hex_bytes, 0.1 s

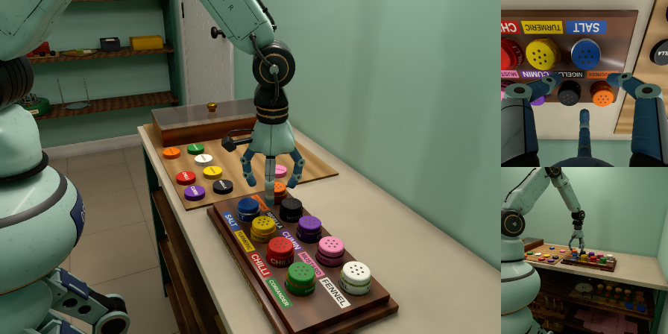R 44 401 658, 1 100 0, 10 0 99, 78, tips 0 -47 147, 40 23 146, -41 23 146. Base. Camera 494, 0 47 88, 100 0 0

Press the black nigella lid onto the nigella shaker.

8C78C47FF800800800738800800800800800800800800800800800800
